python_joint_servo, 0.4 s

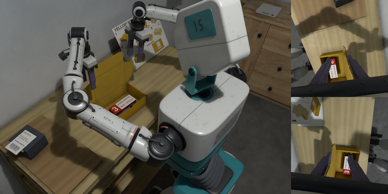R joints 113 27 -96 70 109 -96 -42, 554 -153 254, 6 8 -99, -100 6 -6, 60. L joints 107 22 -84 65 98 -105 -46, 559 147 256, 4 -1 -100, 100 -1 4, 60. Torso joints 291. Base. Camera -229 599 1025, 49 -52 -70, -73 -69 0
right.servo_j([1.972, 0.469, -1.668, 1.222, 1.897, -1.670, -0.741])
right.gripper.move(0.060)
left.servo_j([1.861, 0.382, -1.467, 1.126, 1.712, -1.838, -0.806])
left.gripper.move(0.060)
torso.move(0.291)
base.move(0.000, 0.000, 0.000)

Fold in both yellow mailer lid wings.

right.servo_j([1.978, 0.341, -1.701, 1.081, 1.852, -1.704, -0.833])
left.servo_j([1.863, 0.346, -1.482, 1.044, 1.675, -1.829, -0.862])
